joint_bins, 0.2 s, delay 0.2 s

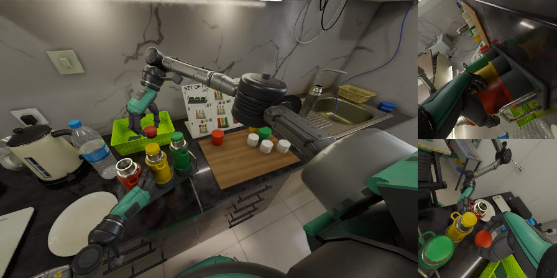R joints 92 9 -82 44 121 -91 -82, 536 7 244, 1 0 -100, -49 87 0, 38, tips 16 20 124, 24 72 126, 6 73 125, -10 43 56, -22 41 51. L joints 58 60 -107 127 -55 -49 30, 432 99 107, 98 12 -17, -13 99 0, 75, tips 15 -2 124, 22 -92 125, 3 -92 125, -12 -92 122, -28 -93 108. Torso joints 346. Base. Head -23 40. Camera 95 -33 550, 68 -30 -67, -39 -92 1

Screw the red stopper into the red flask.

134 114 133 126 129 112 119 60 128 127 128 128 129 128 128 129 128 128 128 128 128 128 128 128 128 128 128 128 128 128 200 128 128 128 128 128 128 128 128 128 128 128 128 128 128 128 128 128 128 128 128 128
